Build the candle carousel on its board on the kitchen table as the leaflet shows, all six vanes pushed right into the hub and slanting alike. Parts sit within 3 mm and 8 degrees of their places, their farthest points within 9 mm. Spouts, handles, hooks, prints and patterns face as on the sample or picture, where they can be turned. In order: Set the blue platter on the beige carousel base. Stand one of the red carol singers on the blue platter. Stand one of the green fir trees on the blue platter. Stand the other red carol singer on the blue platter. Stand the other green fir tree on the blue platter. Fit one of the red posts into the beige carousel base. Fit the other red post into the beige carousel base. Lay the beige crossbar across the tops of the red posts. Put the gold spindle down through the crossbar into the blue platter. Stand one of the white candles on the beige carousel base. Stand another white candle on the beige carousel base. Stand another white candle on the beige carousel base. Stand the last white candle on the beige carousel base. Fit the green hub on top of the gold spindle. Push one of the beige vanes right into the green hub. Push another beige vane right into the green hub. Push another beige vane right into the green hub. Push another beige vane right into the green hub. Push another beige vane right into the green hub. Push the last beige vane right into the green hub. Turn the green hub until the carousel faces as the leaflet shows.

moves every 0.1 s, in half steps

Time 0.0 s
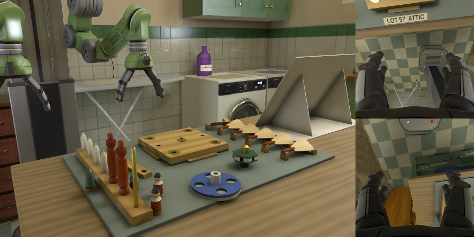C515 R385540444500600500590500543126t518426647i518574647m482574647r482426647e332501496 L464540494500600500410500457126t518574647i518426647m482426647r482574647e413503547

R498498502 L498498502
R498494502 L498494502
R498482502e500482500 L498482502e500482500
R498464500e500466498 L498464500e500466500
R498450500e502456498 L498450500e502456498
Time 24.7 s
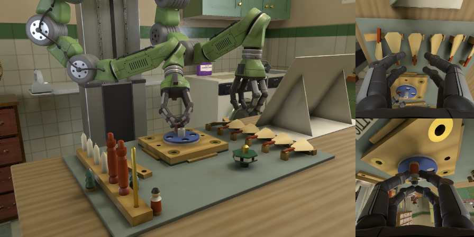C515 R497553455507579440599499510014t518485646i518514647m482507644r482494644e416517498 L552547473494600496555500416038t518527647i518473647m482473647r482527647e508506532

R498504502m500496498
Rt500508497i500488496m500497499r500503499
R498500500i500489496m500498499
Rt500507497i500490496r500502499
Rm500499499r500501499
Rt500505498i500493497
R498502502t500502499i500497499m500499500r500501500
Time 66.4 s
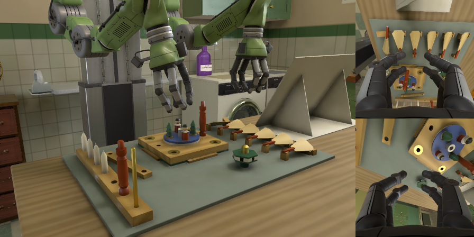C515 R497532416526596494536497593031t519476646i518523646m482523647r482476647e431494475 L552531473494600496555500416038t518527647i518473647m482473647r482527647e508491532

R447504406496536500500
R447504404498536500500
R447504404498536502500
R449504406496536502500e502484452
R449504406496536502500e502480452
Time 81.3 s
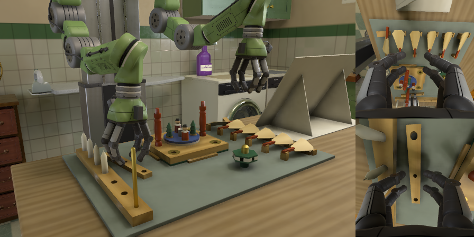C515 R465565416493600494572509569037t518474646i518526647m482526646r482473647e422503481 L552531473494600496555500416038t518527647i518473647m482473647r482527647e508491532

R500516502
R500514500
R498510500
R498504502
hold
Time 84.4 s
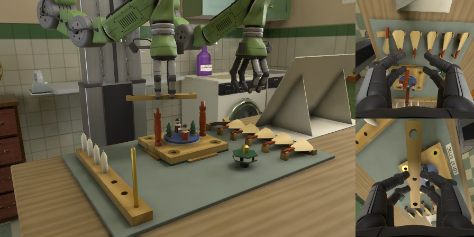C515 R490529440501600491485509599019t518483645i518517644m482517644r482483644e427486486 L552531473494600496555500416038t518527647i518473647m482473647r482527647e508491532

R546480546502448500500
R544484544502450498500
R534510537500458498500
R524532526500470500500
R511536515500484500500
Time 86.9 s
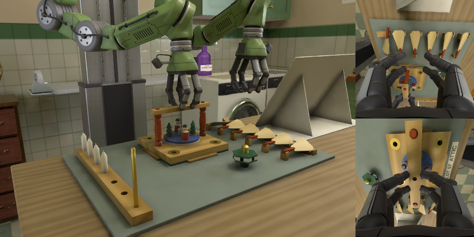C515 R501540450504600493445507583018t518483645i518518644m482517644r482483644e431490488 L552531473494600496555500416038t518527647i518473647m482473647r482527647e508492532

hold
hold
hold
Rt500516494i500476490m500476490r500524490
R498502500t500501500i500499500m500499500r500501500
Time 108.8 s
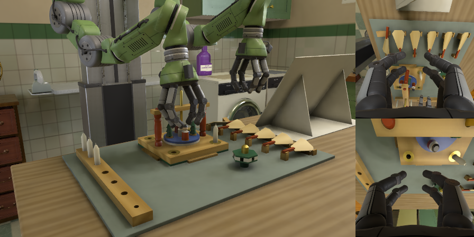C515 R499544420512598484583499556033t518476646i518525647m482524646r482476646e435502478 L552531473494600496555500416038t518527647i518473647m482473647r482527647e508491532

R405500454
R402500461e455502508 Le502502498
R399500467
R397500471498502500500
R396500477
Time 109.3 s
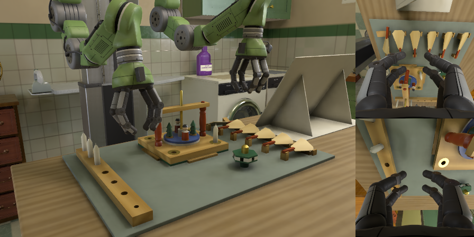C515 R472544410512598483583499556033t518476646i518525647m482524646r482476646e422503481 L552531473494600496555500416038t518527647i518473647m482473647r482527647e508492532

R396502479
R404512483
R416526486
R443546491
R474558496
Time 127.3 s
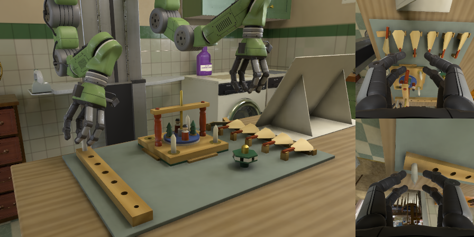C515 R430557431473591467577500436033t519476646i518525646m482524646r482476646e399512510 L552531473494600496555500416038t518527647i518473647m482473647r482527647e508492532

hold
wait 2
Rt500505500i500495500m500495500r500505500
Rt500510500i500490500m500489500r500511500
Rt500511500i500489500m500488500r500512500
Rt500505500i500495500m500495500r500504500
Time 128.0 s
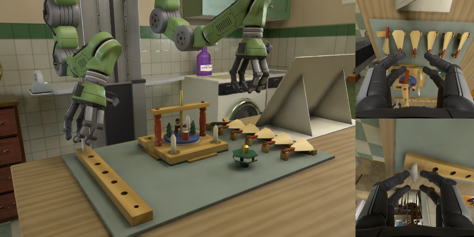C515 R430557431473590467577500436017t519484646i518517646m482516647r482484647e399512510 L552531473494600496555500416038t518527647i518473647m482473647r482527647e508492531

Rt500509497i500487495m500487495r500513495
Rt500501500i500498500m500498500r500502500
Rt500503499i500496499m500496499r500504499
Rt500516493i500478490m500481491r500518491
Rt500528484i500462475m500465476r500534476
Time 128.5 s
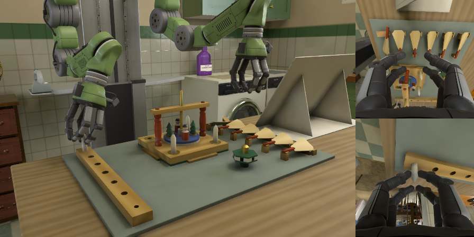C515 R430557431473590467577500436009t519488646i518513646m482506644r482494644e399512510 L552531473494600496555500416038t518527647i518473647m482473647r482527647e508492531

Rt500530481i500458470m500464472r500536473
Rt500529482i500459472m500466475r500534476
Rt500524487i500466480m500473483r500527483
R500492502t500517492i500474487m500480490r500519490
R500482502t500512495i500481492m500488494r500512495
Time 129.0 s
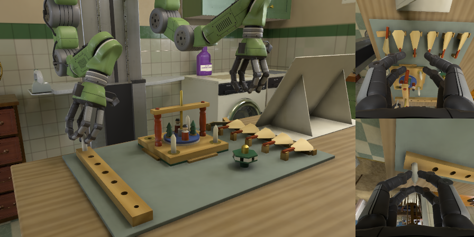C515 R430556431473590467577500436007t519489645i518512645m482505643r482495643e399512510 L552531473494600496555500416038t518527647i518473647m482473647r482527647e508492531

R502464504500498500500m500488494
R509444505500494500500t499512495i500482492m500488494r500512494
R525446514500480500500
R548470524500464500500t500514494i500480491m500486493r500514493
R563488530500454500500t500516492i500477489m500483491r500517491
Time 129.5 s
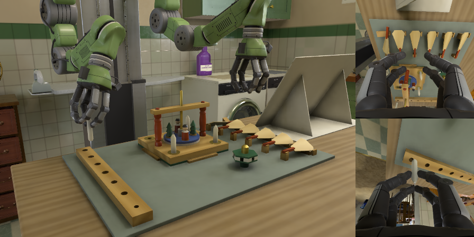C515 R437546433479590463586499449008t518488646i518512646m482505644r482494644e398510509 L552531473494600496555500416038t518527647i518473647m482473647r482527647e508492531

R565496532502450500500t500513494i500481491m500487493r500513493e482494496
R565500532502450500500t500515493i500479490m500485492r500516492e485494493
R567500532500450500500t500517492i500476488m500482490r500518490e489498491
R567498532500448500500t500519490i500473486m500479488r500521488e493502489
R567498532500448498500t500521489i500471484m500477486r500523486e497504488
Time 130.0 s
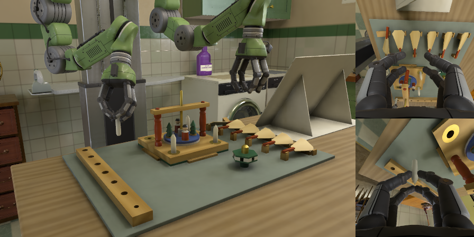C515 R456545442497590457600501494008t518489646i518512646m482505644r482495644e394509507 L552531473494600496555500416038t518527647i518473647m482473647r482527647e508492531

R567498530502450498500i500470483m500476485r500524486e501504488
R567498530502450500500r500523486e507502487
R563500528500452500500i500471484m500477486
R557508527500456498500
R542514520502468498500
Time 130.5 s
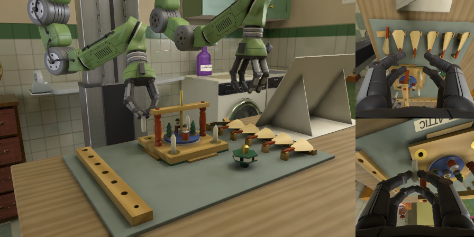C515 R474546450515591460592501538007t518489646i518512646m482505644r482495643e396510503 L552531473494600496555500416038t518527647i518473647m482473647r482527647e508492532

R519520510502484498500t500519490m500478487r500522487
R504518504t500517492i500475488m500481490r500518490
Rt500510495i500484493m500490495r500510495
Rt500508497i500488495m500493497r500506497
Rm500493497
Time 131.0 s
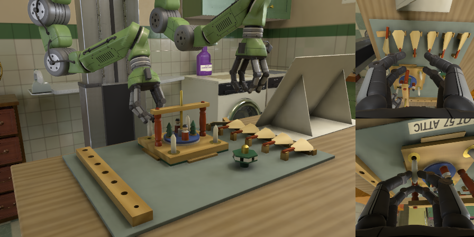C515 R477549451519591462589500545008t518488646i518512646m482506644r482494644e396511503 L552531473494600496555500416038t518527647i518473647m482473647r482527647e508492532

Rr500507497
R496504502
R494512505
R494514505
R496514502498500498500
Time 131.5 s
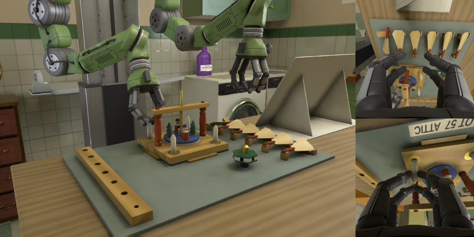C515 R476551452519591462589500545008t518488646i518512646m482506644r482494644e395511504 L552531473494600496555500416038t518527647i518473647m482473647r482527647e508492532

R498516500
R498518500i499489495m500494497r500507497
R498522502
R498522502
R498514500
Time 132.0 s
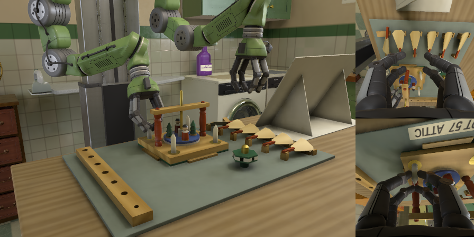C515 R476556451520590461589500545008t518489646i518512645m482506644r482494644e393512504 L552531473494600496555500416038t518527647i518473647m482473647r482527647e508492531

R496502502t500509496i499487495m500491496r500508496
R498500502t500512495i499482493m500487494r500513494
R498500500t500515493i499478490m500484491r500516492
Rt500517492i499475488m500481489r500519490
Rt500518490i499474486m500479487r500521488
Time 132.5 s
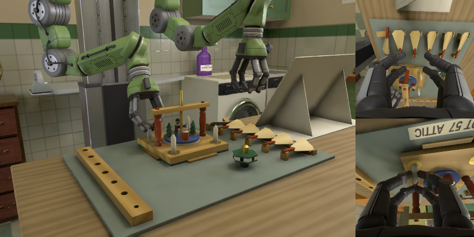C515 R476556451520590462589500545007t518489646i518512645m482505644r482495644e393512504 L552531473494600496555500416038t518527647i518473647m482473647r482527647e509492531

Rt500520490i499472485m500477487r500522487
Rt500510495i500485493m500488494r500512494
Rt500499500i500499500m500500501r500500501
R498498500t500499500i500501500m500501500r500499500
Rt500498500i500501500m500501500r500498500
Rt500498500i500502500m500502499r500498499
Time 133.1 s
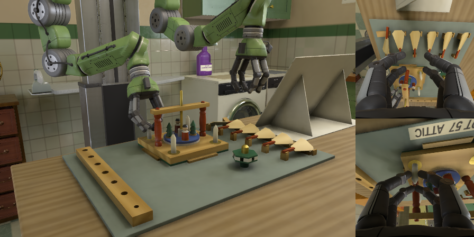C515 R476556451519590462589500545012t518487646i518514646m482507645r482492644e393512504 L552531473494600496555500416038t518527647i518473647m482473647r482527647e509492531

Rt500498500i500502500m500502500r500498500
Rt500492500i500509500m500511501r500489501
R500496502t500488500i500513500m500516502r500484502
R500488502i500510501m500515502r500485502
R498478502m500510501
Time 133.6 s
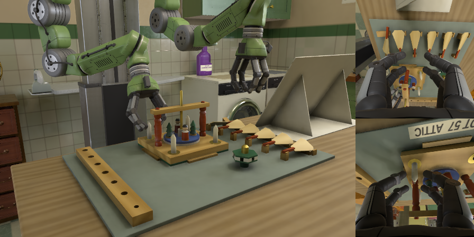C515 R476554452520590462589500545035t518475646i518526646m482523646r482477646e394512504 L552531473494600496555500416038t518527647i518473647m482473647r482527647e508492532

R498458500r500495501
R500432500
R503414492t500500501
R510406479500500502500m500501500
R524418458500498502500
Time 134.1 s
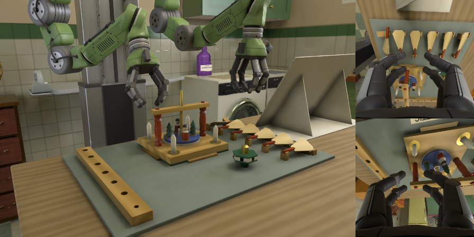C515 R478534448520590462589500545037t518474647i518527647m482526646r482474647e400509502 L552531473494600496555500416038t518527647i518473647m482473647r482527647e508492532

R540446434500496500500
R549476419500494500500
R552504413500494500500
R557522417498492500500
R563530424498492500500
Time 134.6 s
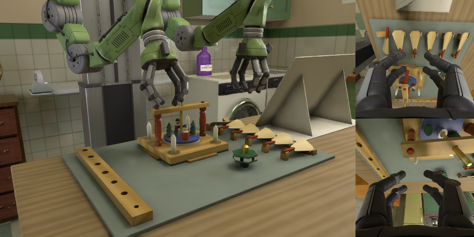C515 R493533426521591464586500551037t518474647i518527647m482526646r482474647e420508490 L552531473494600496555500416038t518527647i518473647m482473647r482527647e508492532

R572532435500492498500
R581534446500492498500
R589534462498494498500
R596532475498494498500
R601532485498492498500
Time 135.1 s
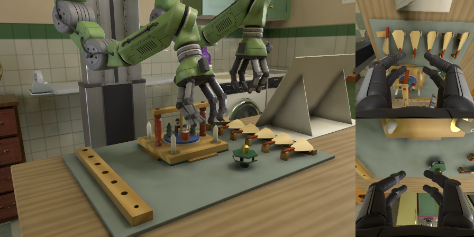C515 R517542414523591465583501556037t518474647i518527647m482526646r482474647e438504478 L552531473494600496555500416038t518527647i518473647m482473647r482527647e508492532

R602530493500492498500
R598530497500492498500
R590528500500494498500
R566528502500496498500
R536526503
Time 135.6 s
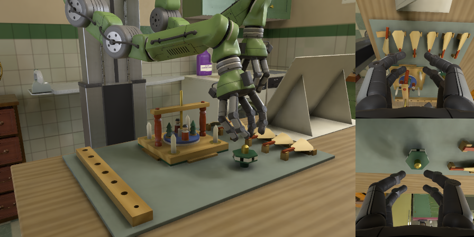C515 R540550412524591466580501560037t518474647i518527647m482526646r482474647e456495471 L552531473494600496555500416038t518527647i518473647m482473647r482527647e508492532

R512522505500498496500
R500510504
hold
hold
hold
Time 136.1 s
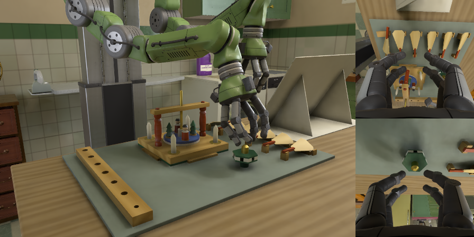C515 R541552412526591466580500560037t518474647i518527647m482526646r482474647e457495471 L552531473494600496555500416038t518527647i518473647m482473647r482527647e508492532

R498510502
R498522502
R498526502500498500500
R496524502
R496512500
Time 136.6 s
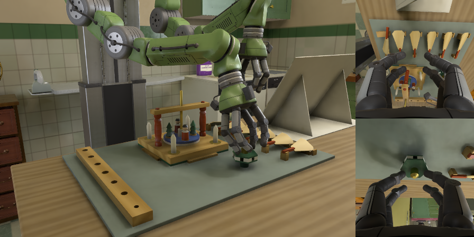C515 R541557413526591467579500561037t518474647i518527647m482526646r482474647e457496471 L552531473494600496555500416038t518527647i518473647m482473647r482527647e508492532

hold
hold
Rt500506500i500494500m500495500r500506500
Rt500512500i500489500m500489500r500511500
Rt500512500i500488500m500488500r500512500
Rt500506500i500494500m500495500r500506500
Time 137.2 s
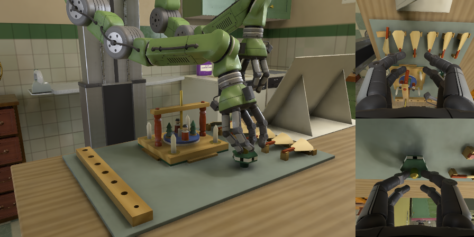C515 R541557413526591467579500561019t518484647i518519647m482518647r482483647e457496471 L552531473494600496555500416038t518527647i518473647m482473647r482527647e508492532

Ri500494500m500495500r500504500
R498502502t500512495i500483493m500485494r500516493
Rt500523488i500469483m500471484r500530483
Rt500524487i500469482m500472483r500528483
Rt500519490i500475487m500484491r500516491
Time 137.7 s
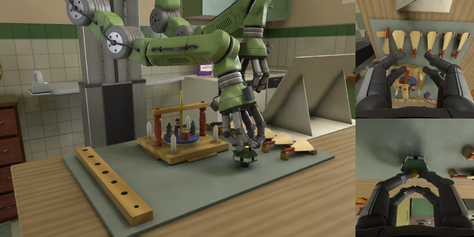C515 R541558413526591467579500561011t518487646i518514646m482506642r482496642e457496471 L552531473494600496555500416038t518527647i518473647m482473647r482527647e508492532

Rt501516492i500478489m500487493r500513493
R498492500t501516493i500479490m500488494r500512494
R496480500t500515493
R487460509498496500500t500510496i500485494m500495498r500505498
R470442527500490500500t500506498i500492497m500501501r500499501
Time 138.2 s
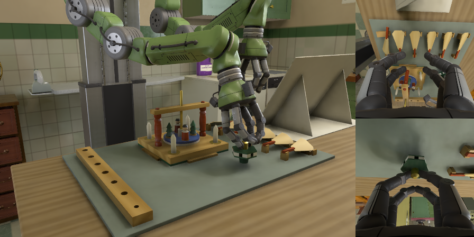C515 R540554413526591467578500562012t518487646i518515646m482506643r482495642e456496472 L552531473494600496555500416038t518527647i518473647m482473647r482527647e508492532

R454432542500482500500t500507497i500491496m500499500r500501500
R440428552500478500500t500509497i500488496m500496499r500503499
R435426556500476500500t500510496i500486494m500494497r500505497
R435426556500476500500t500511496i500484494m500493497r500507497
R437428556500476502500t500511495i500483493m500492496r500508496
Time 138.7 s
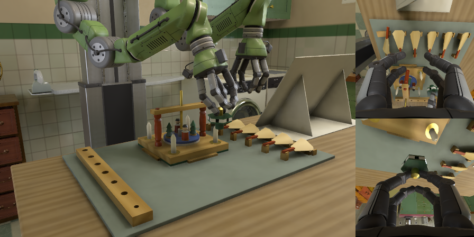C515 R525534427533590472565500576012t519487646i518515646m482507643r482494643e441503480 L552531473494600496555500416038t518527647i518473647m482473647r482527647e508492532

R437428556500476502500t500513495i500481492m500490496r500510496
R437428556502476502500m500491496r500509496
R437428556502476502500t500512495i501483493m500492497r500508497
R439430556500476502500t500511495i501484494m500494497r500506497
R443438553500478502500t500509496i501486495m500496498r500504498
